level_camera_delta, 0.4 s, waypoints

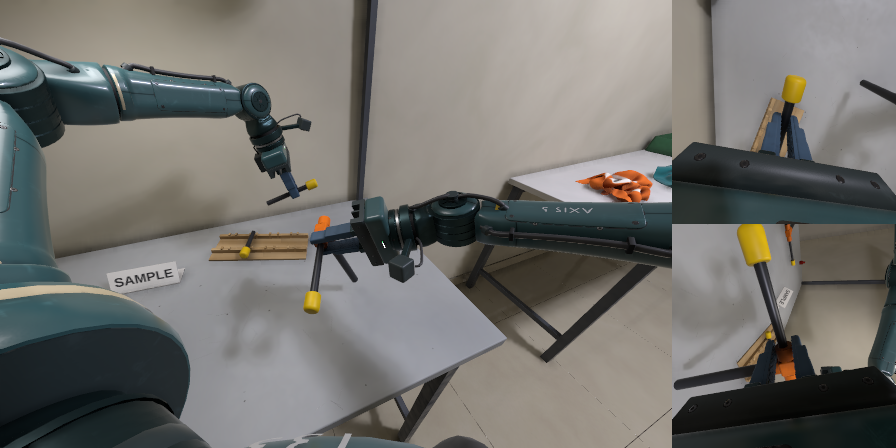R -24 262 307, -92 36 18, -39 -91 -14, 22. L -104 273 518, 29 95 8, 19 2 -98, 10. Base. Camera 449, 0 58 81, 100 0 0

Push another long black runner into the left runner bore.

R500500500500500500478 L546475485477432484490 B500500500
